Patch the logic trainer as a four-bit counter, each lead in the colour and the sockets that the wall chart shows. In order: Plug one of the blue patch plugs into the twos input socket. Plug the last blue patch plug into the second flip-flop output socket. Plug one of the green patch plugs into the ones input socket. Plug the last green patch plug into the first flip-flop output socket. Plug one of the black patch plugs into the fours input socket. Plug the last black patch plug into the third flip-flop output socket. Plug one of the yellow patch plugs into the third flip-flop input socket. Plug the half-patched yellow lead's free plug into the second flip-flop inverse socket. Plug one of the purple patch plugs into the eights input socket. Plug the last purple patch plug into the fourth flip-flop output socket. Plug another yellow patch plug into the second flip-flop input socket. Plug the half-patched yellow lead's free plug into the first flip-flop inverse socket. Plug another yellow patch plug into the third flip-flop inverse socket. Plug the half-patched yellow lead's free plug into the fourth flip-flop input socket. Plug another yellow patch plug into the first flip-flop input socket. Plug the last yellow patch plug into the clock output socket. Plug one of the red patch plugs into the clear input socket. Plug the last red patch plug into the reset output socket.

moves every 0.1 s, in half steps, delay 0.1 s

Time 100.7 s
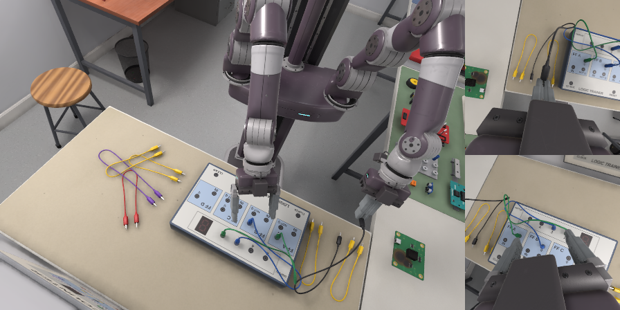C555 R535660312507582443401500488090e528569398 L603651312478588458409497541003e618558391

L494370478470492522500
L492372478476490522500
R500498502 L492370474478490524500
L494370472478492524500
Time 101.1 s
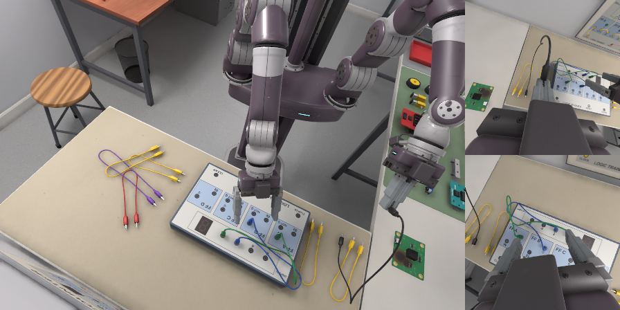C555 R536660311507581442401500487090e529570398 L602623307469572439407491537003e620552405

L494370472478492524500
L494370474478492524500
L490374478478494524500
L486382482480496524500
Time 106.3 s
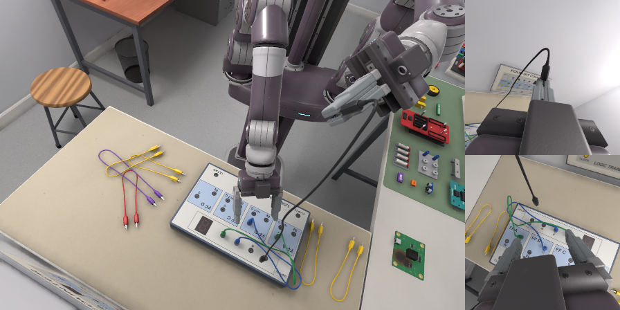C555 R536660311507581442401500487090e529570398 L537555308422517440439458567003e610552406

hold
hold
hold
hold
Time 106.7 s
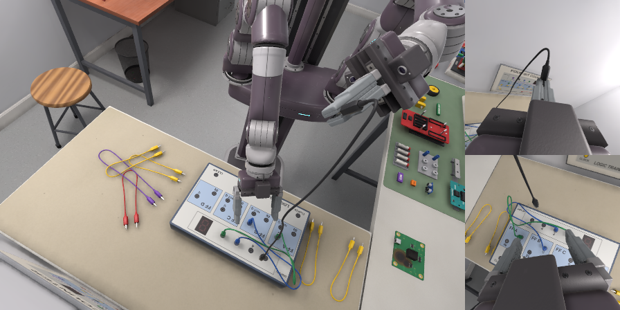C555 R536660311507581442401500487090e529570398 L537555308422517440439458567003e610552406

hold
hold
hold
hold
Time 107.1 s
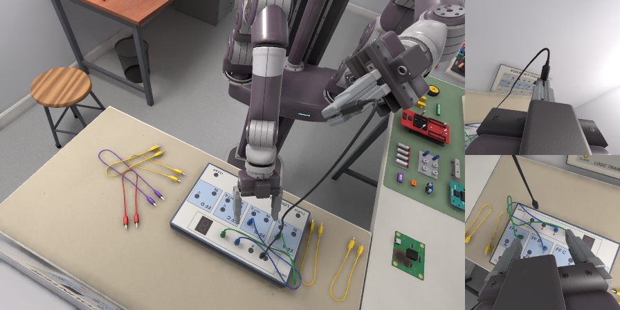C555 R536660311507581442401500487090e529570398 L537555308422517440439458567003e610552406

hold
hold
hold
hold
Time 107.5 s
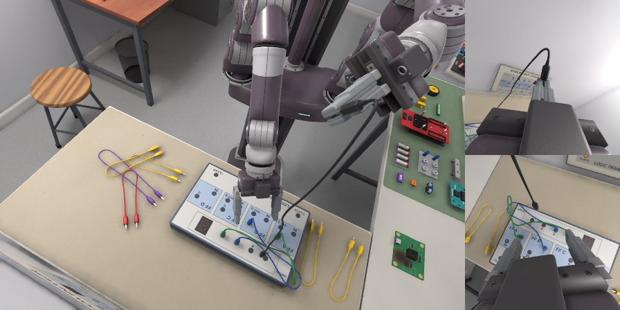C555 R536660311507581442401500487090e529570398 L537555308422517440439458567003e610552406

hold
hold
hold
hold
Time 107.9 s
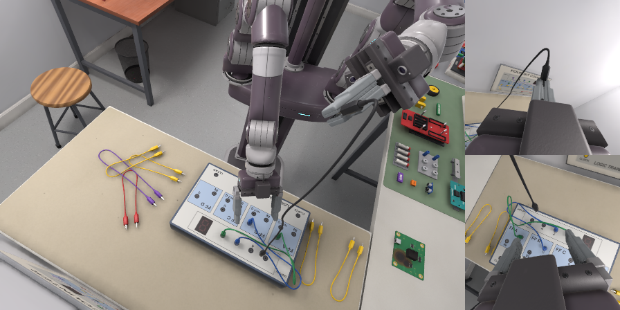C555 R536660311507581442401500487090e529570398 L537555308422517440439458567003e610552406

hold
hold
hold
hold
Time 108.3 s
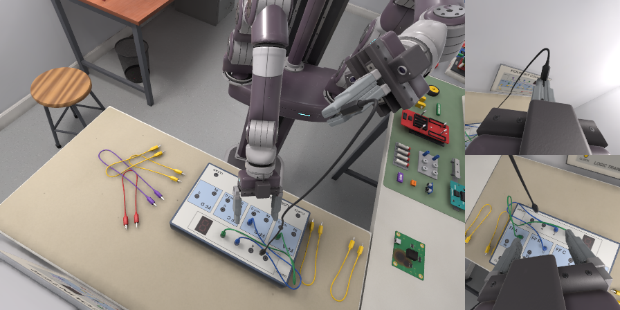C555 R536660311507581442401500487090e529570398 L537555308422517440439458567003e610552406

hold
hold
hold
hold
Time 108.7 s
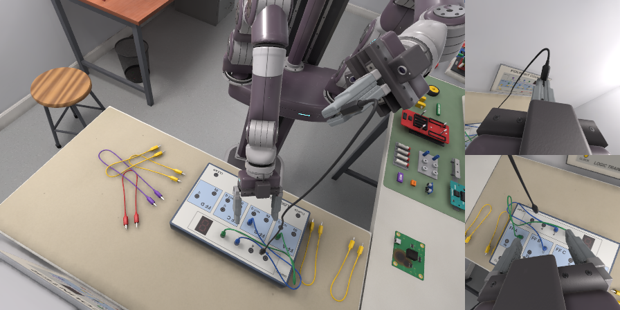C555 R536660311507581442401500487090e529570398 L537555308422517440439458567003e610552406

R504504486500500500460
R510510468498500500460
R514516452498500500460
R516518442
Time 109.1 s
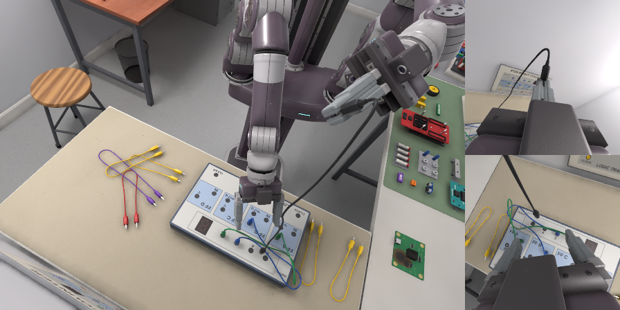C555 R537662306507581442401500487090e529572395 L537555308422517439439458567003e610552406

R514514444
R512508450498500500473
R508502460
R506498468
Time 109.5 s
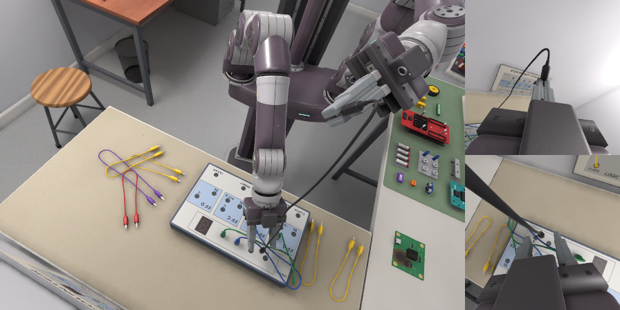C555 R540665294507581442401500488034e531580386 L537555308422517440439458567003e610552406

R504496482
hold
hold
hold
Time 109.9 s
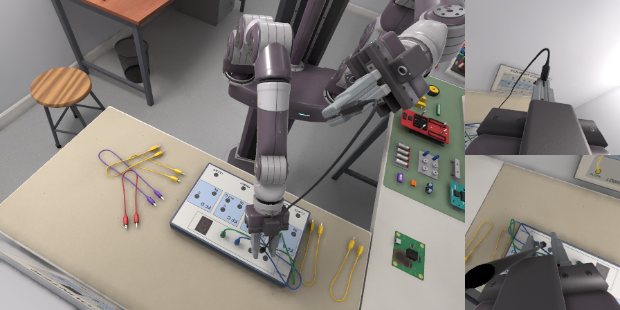C555 R541665290507581441401500488034e531583383 L537555308422517440439458567003e610552406

hold
hold
R500498502500500500466
hold
hold
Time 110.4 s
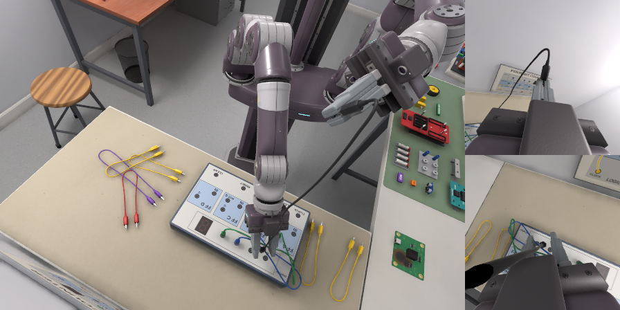C555 R541665291507581441401500487019e531583384 L537555308422517440439458567003e610552406

hold
R496502508498502498500 L500506500
R490506516496502498500 L498522496
R488512524494500500500 L494542492
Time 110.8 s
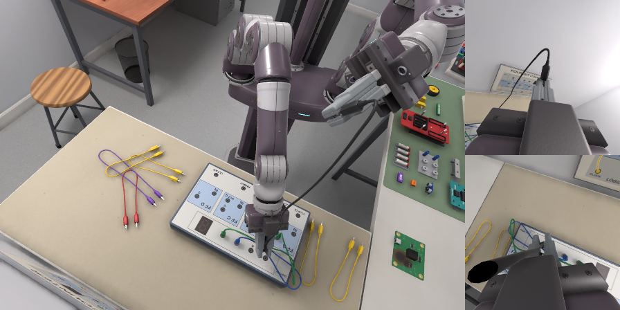C555 R540665291507580441401500488012e531582384 L537556308422517440439458567003e610552406

R486520528494500500500 L492564486
R488526524496502498500 L490576484
R490530514 L490578482
R494530508 L492566484
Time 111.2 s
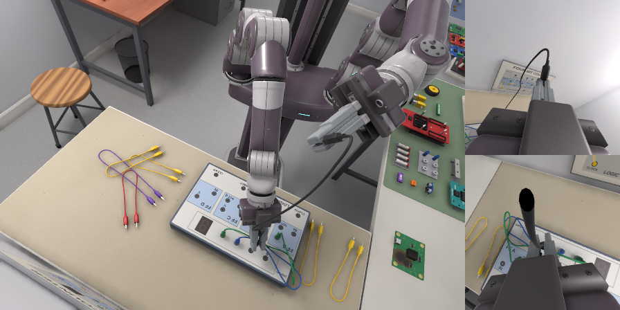C555 R538669295508578438401500488012e530582386 L536566305422517440439458567003e608554402

R500528504 L496546490
R502518504 L498526496
R500506504 L500510502
hold
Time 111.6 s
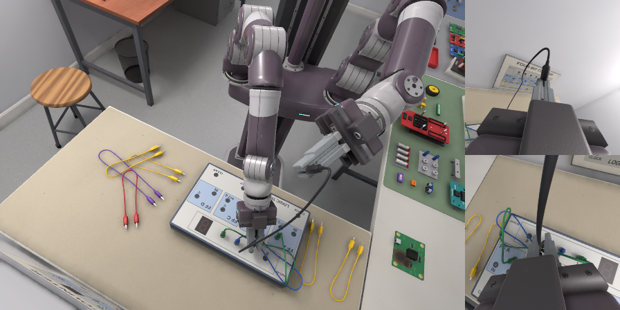C555 R537676296508578438401501489012e530587385 L534579301422517440439458567003e607556398

L500498504
hold
hold
hold
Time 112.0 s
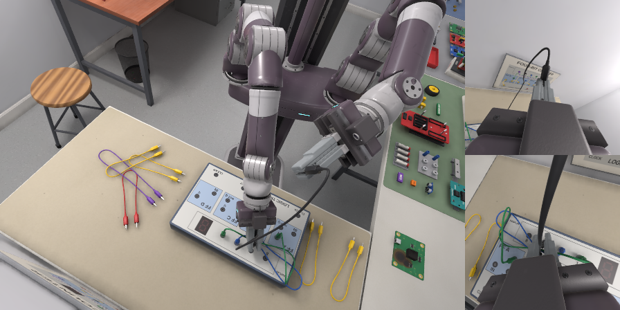C555 R537676296508578438401501489012e529587386 L534580301422517440439458567003e607556398

R502506502
R502514500
R502512496
R502508492
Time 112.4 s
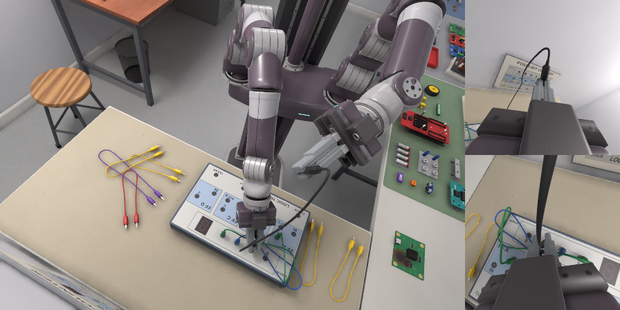C555 R537678296508578438401501489012e530588385 L534580301422517440439458567003e607556398

R500506492
R500506494
R500510498
R500518502
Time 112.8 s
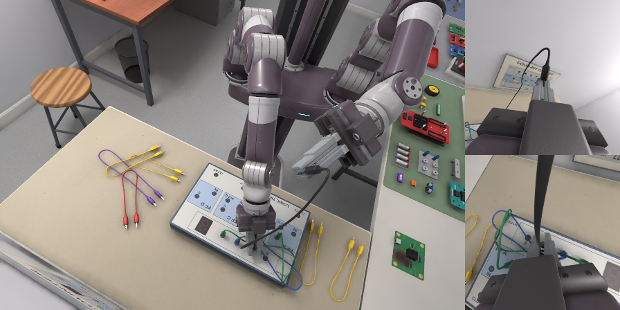C555 R537679294508578438401501489011e530590383 L534580301422517440439458567003e607556398

R500514502
hold
hold
R500518504
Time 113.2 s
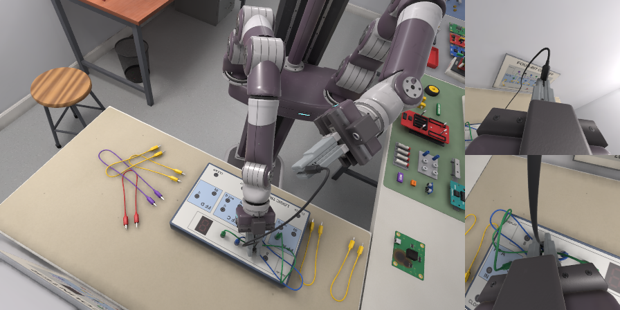C555 R537681294508577437401501489011e530592384 L534580301422517440439458567003e607556398

R500526504
R500530504
R500530504
hold
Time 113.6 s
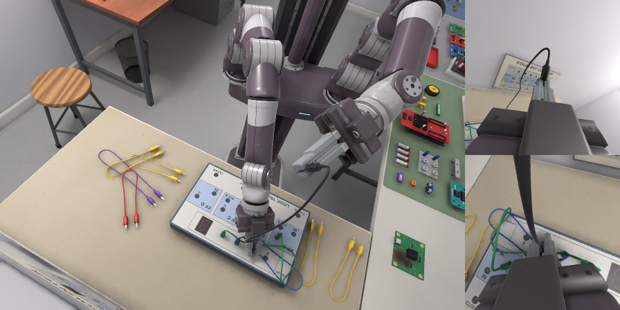C555 R537683295508577436401501489011e530594384 L534580302422517440439458567003e606556398

hold
hold
hold
hold
hold
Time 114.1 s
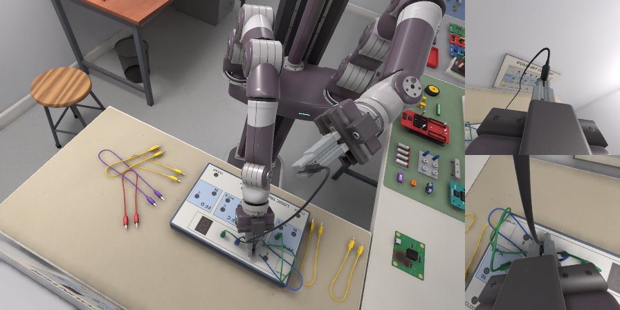C555 R537683294508577437401501489011e530594384 L534580302422517440439458567003e606556398

hold
R500508502
R500500502
R500498502
hold
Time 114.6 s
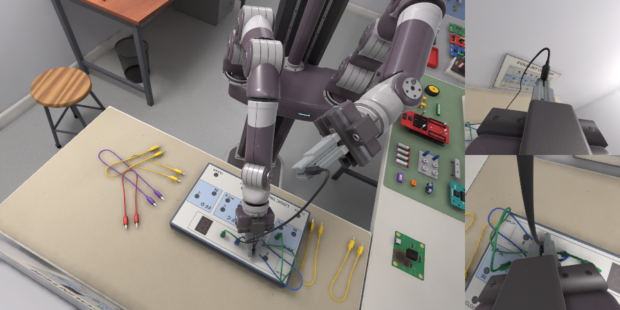C555 R537683294508578437401501489011e530594384 L534580301422517440439458567003e606556398

hold
hold
hold
L500498502
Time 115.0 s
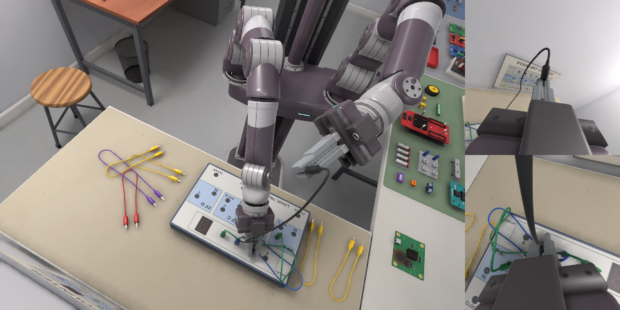C555 R537683294508578437401501489011e530593384 L534580301422517440439458567003e607556398

R500498502500500500513
hold
hold
hold
